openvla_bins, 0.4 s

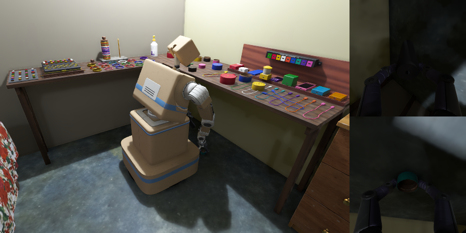R 262 320 1743, 17 69 71, -82 -31 49, 43, tips 0 -30 146, 0 29 147. L 134 28 1884, 28 44 85, -53 81 -24, 42, tips 0 30 146, 0 -29 146. Base. Camera 1142, 3 -87 -49

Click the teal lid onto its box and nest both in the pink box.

129 110 118 128 128 128 56 128 128 128 128 128 128 128 128 128 128 128 128 56 128 128 128 128 128 128 128 128 128
